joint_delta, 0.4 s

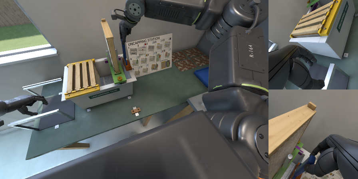R joints 110 41 -97 98 79 -67 65, 585 -121 387, -2 18 -98, 100 0 -2, 11, tips 13 23 105, 14 54 106, 6 38 53, -8 36 47, -18 35 43. L joints 47 95 -58 119 97 -42 -15, 424 362 227, 0 0 -100, -82 57 0, 42, tips 13 -12 104, 20 -67 106, 5 -67 105, -8 -33 56, -18 -33 50. Torso joints 717. Base. Head -19 57. Camera 119 -22 647, 51 -18 -84, -33 -94 0

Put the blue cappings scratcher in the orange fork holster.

R489510494524473514521489t501516496i502484495m500500500r500500500l500500500 L500500500500500500500501t500500500i500500500m500499500l500500500 B500500500 E500500
